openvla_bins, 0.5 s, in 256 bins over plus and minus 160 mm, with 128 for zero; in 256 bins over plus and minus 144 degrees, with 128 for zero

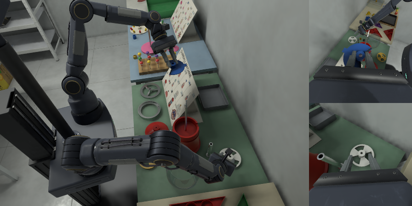R 354 268 1004, 55 -6 84, 77 43 -47, 48. L 85 -186 970, 43 90 1, -88 42 -24, 27. Base. Camera 1050, -10 -65 -75

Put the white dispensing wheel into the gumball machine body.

134 127 136 128 128 128 111 128 128 128 128 128 128 0 128 128 128
